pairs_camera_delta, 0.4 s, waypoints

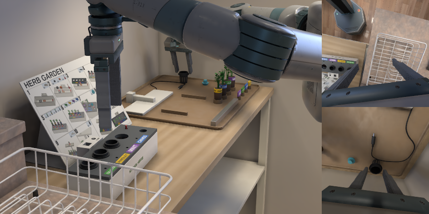R 107 -173 2399, 17 76 63, -91 -12 40, 57. L -106 7 1086, 2 94 33, -7 33 -94, 128. Base. Camera 697, -2 -94 -33

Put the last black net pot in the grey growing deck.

R: position x=-1 y=+0 z=+0 rotation rx=-0.2 ry=+0.0 rz=-0.1 grip=-19 | L: position x=+0 y=+0 z=+0 | base forward=+0 left=+0 turn_left=+0.0
